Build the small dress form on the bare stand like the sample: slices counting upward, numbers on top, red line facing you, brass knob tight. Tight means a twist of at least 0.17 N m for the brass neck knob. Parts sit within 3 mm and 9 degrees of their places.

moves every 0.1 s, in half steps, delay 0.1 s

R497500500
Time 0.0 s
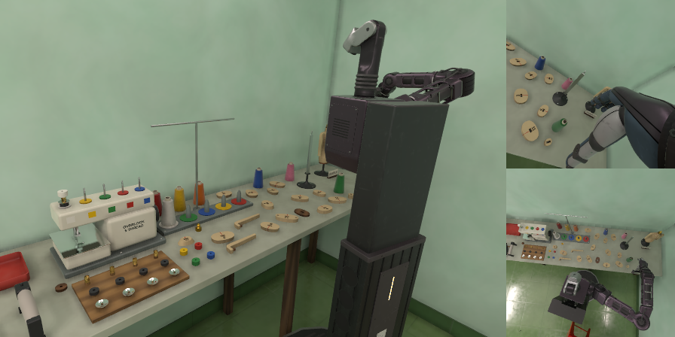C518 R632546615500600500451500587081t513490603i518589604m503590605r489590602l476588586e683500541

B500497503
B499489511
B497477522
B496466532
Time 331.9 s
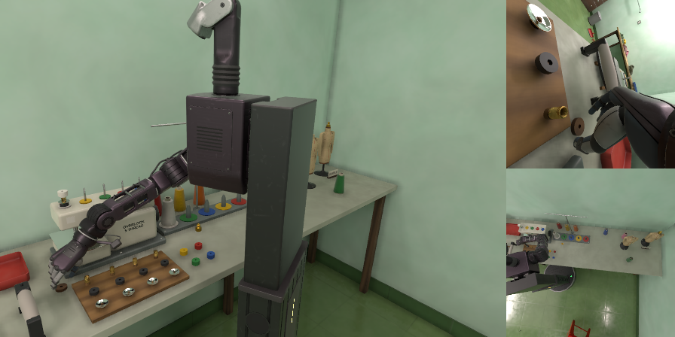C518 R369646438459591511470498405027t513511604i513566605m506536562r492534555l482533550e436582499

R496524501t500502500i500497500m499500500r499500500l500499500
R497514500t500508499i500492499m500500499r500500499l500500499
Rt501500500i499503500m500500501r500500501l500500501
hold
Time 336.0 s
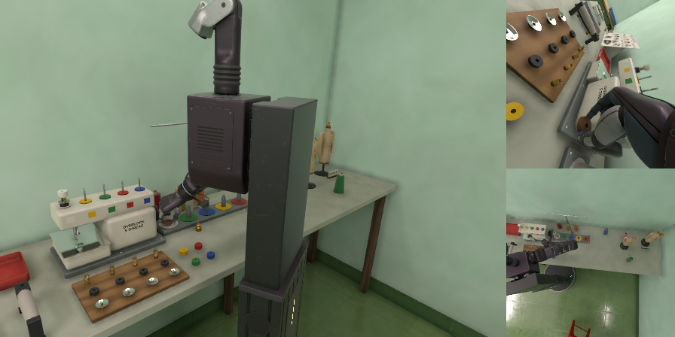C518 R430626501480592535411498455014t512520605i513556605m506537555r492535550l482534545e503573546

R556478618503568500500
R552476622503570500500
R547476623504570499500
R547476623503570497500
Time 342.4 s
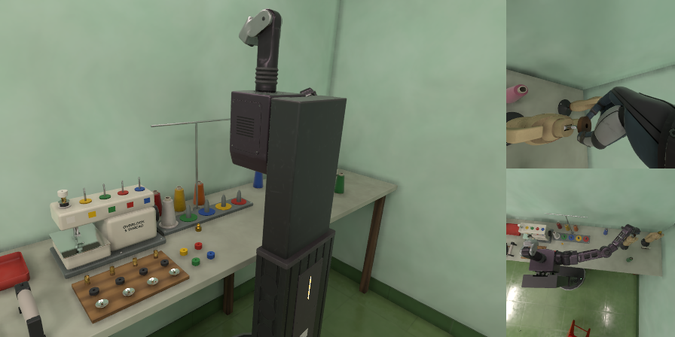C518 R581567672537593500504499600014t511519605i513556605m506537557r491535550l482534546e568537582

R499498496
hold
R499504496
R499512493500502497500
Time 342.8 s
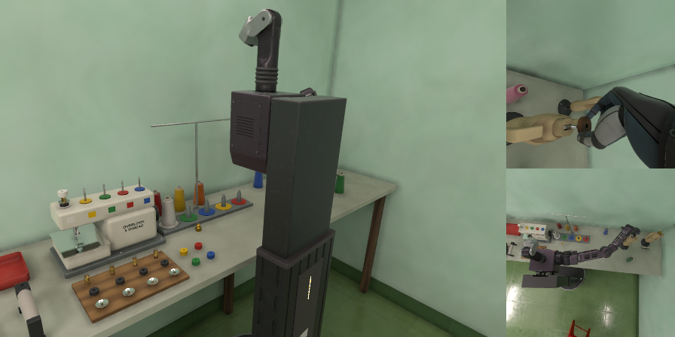C518 R581567671537593500504499600014t511519605i513556605m506537557r491535551l482534546e568537582

R499520493
R500522494
R499518496
R497510497
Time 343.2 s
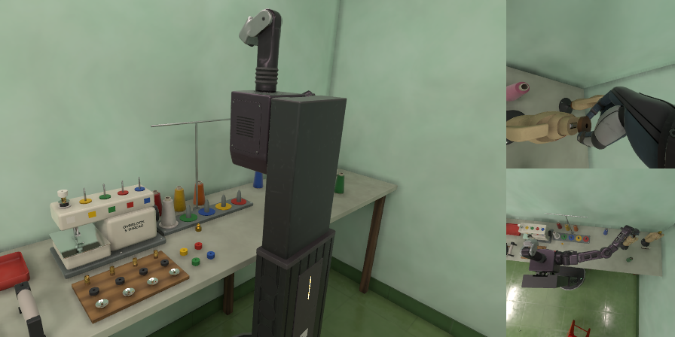C518 R581571671538592500505498600014t512520605i513556605m506537557r491535551l482534546e570538581

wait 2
R499498496
R499500496
R499506496
R499512496
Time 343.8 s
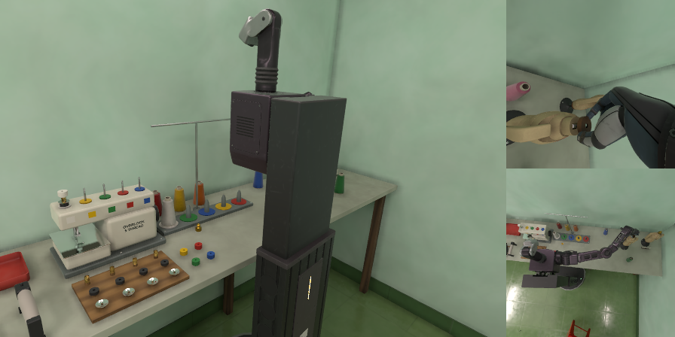C518 R581572671538592499505499600014t512519605i513556605m506537557r491535551l482534546e570538581

R499516496498498501500
R499518496
hold
hold
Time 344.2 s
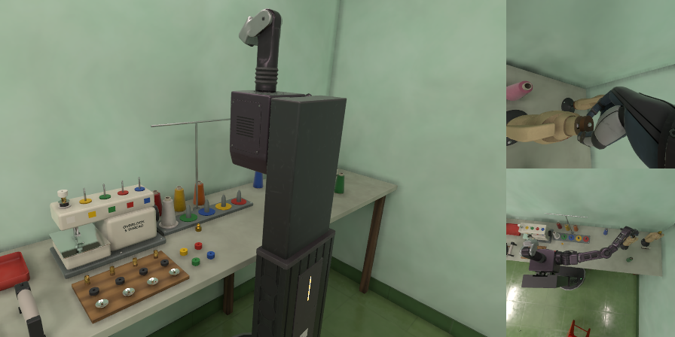C518 R581575671538593499504499600014t511520605i513556605m506537557r491535551l482534546e570539581

Rt501503499r500499500
Ri500497500
hold
hold
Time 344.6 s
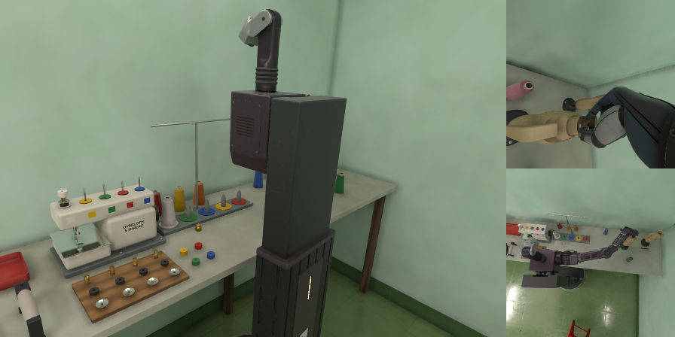C518 R581576671538593499504499600008t512525604i513554605m506537557r492535551l482534546e570539581

hold
hold
R499498496t500496501i500502500m499500501r500500501l500500501
Rt500488501i500511500m499499503r500500502l500499502
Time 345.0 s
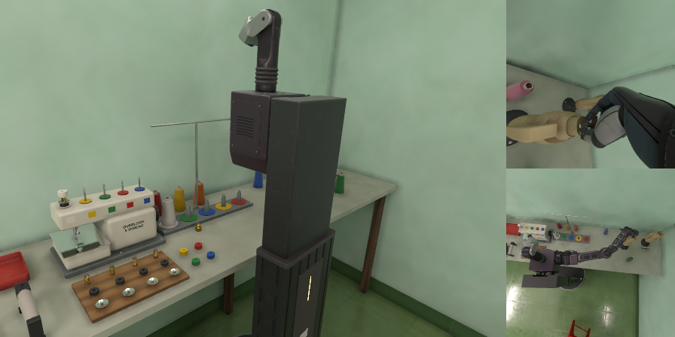C518 R581576671538593499504499600006t513526603i513553605m506537557r492534551l482534546e570539581

Rt500483501i500517500m500500504l500499503
R497498497m500500504r500500502
Ri500508500r500500502
Rl500500501
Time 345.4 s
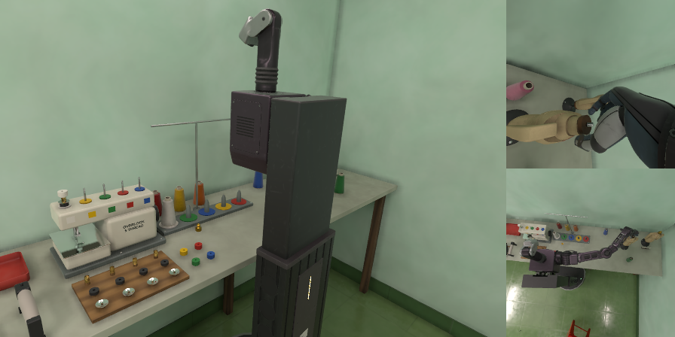C518 R581576671538593499504499600029t513511605i513568605m505537561r492534553l482533549e570539581

R499498496r500500502
R486492491t500501500i500499500
R464482484r500499501
R434486470500498500500
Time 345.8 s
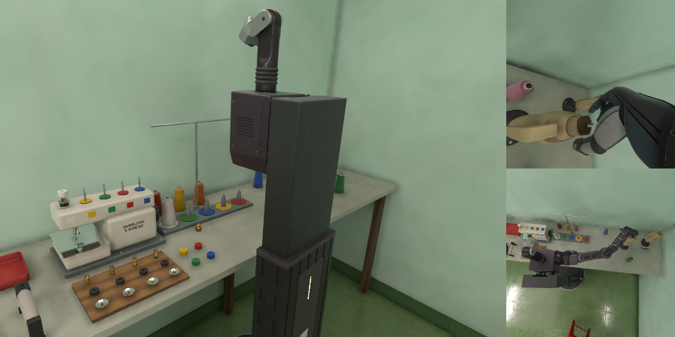C518 R580575671538593499504499600032t513508604i513570605m505537562r492534555l482533550e570539581

R405504453501496502500
R388530439500494500500
R382546433498494501500
R385554433498494504500
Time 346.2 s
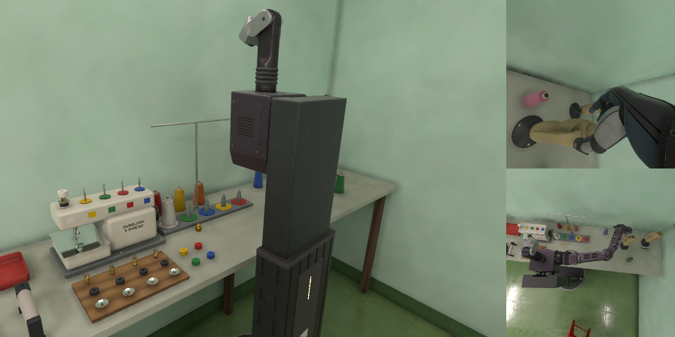C518 R564576663538592501502499600031t513510604i513570605m505537562r492533556l482533550e575532578

R387558432498490504500
R391556428498484504500
R394554422500478506500
R400552417501472507500
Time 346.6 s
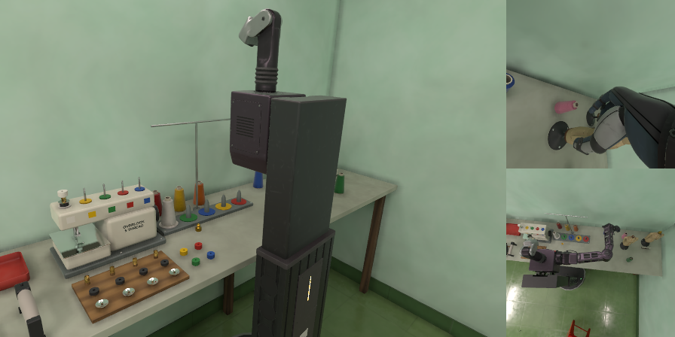C518 R541587649537593503494499600031t513510604i513569605m505537562r492533556l482533550e575535578

R402550410499464508500
R407548403495456510500
R411546402494450511500
R416544398495444512500
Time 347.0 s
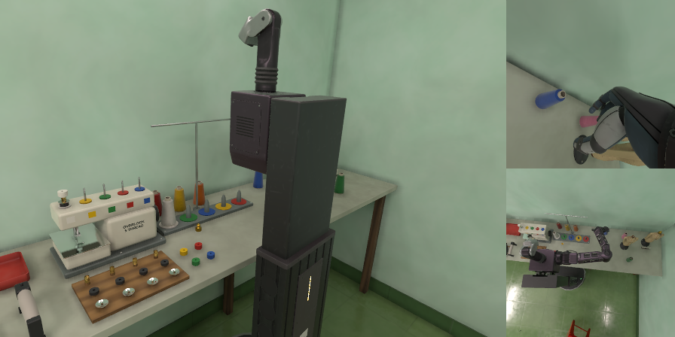C518 R522597632530595511471498596031t513510604i513569605m505537562r492533556l482533550e575538577

R419542393493438514500
R423540392492434512500
R424540389489434512500
R425540390488436511500
